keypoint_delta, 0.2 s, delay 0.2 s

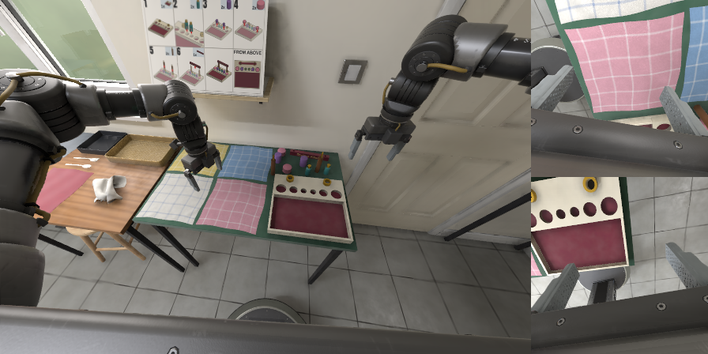R 331 372 418, 0 100 0, 100 0 -5, 110. L -211 491 432, 3 100 -2, 51 0 86, 110. Base. Head 3 49. Camera 1446, 0 75 66, 100 0 0

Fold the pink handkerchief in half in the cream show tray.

R500500500 L483511512457500517533499487 B500500500
